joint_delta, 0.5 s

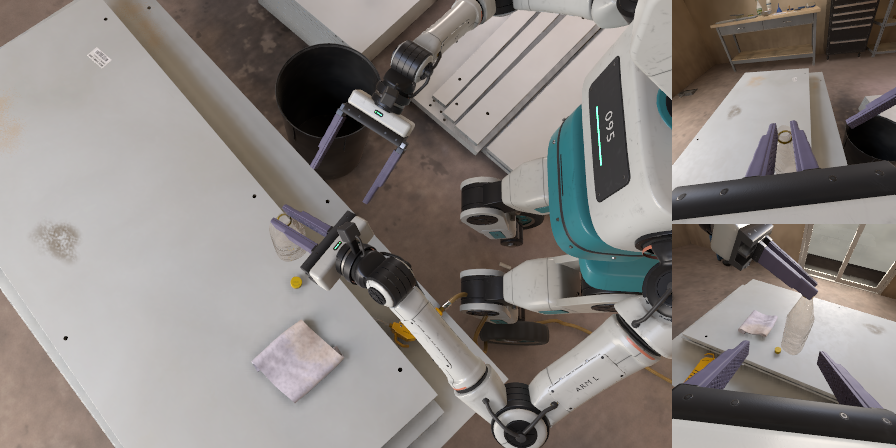R joints 43 34 -52 105 -119 49 -7, 535 5 821, 42 70 -57, 86 -51 0, 115. L joints 41 38 -43 102 -135 46 12, 637 108 867, 73 -50 -48, -56 -83 0, 22. Torso joints 270. Camera 547 399 1827, -1 -29 -96, -100 -7 3

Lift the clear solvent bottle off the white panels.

R500500500500499500501500 L466542492593537493480479
